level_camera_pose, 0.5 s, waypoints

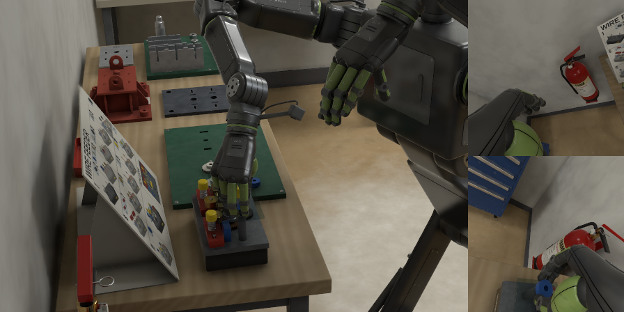R -13 772 1232, -1 100 1, -27 1 -96, 18, tips 15 31 124, 23 62 125, 6 66 125, -10 43 56, -22 42 51. L 170 488 1066, 0 100 0, 85 0 53, 96, tips 15 12 123, 21 -106 124, 4 -106 125, -13 -107 122, -28 -104 102. Base. Camera 1766, -2 47 88, 100 4 0
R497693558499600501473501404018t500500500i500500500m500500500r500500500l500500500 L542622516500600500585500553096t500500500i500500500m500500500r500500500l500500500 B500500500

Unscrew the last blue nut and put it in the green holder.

R496693558499600501419500441029t500495501i501505500m500506500r499500500
